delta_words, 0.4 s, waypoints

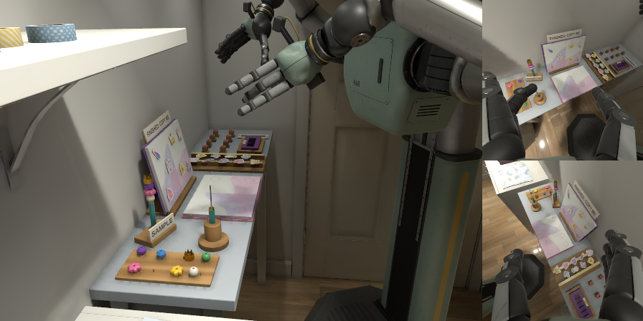R 1 146 1191, -42 73 -53, -85 -11 52, 126, tips 0 -75 145, 23 74 147, 0 74 147, -23 74 147. L 41 168 812, -63 58 51, 60 -5 80, 89, tips 0 57 146, 23 -101 131, 0 -49 147, -23 -101 131. Camera 519, -1 37 93, 100 2 0

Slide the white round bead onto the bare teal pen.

R right 0 L left 28 down 55 near 31 tipaway 4 ccw 7 tipright 3 close 28t500488500i500498499m500518500r500498499
